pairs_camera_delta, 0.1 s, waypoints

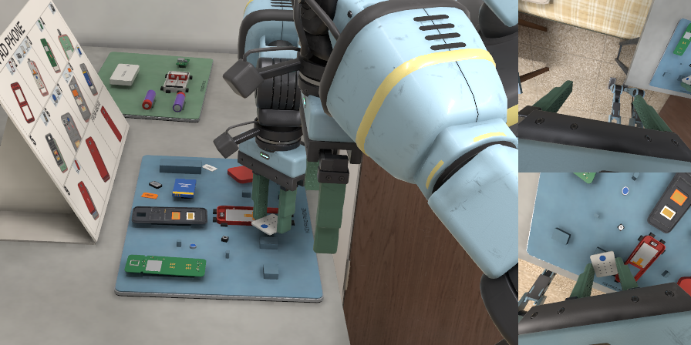R 19 65 1259, -6 89 45, -69 -37 63, 40. L 58 33 819, -6 89 45, -2 -45 89, 110. Base. Camera 1467, 6 -89 -45

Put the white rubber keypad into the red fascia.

R: position x=+2 y=-21 z=+50 rotation rx=-1.9 ry=+30.1 rz=+15.2 grip=-2 | L: position x=+0 y=+0 z=+0 rotation rx=+0.0 ry=+0.0 rz=+0.0 | base forward=+0 left=+0 turn_left=+0.0
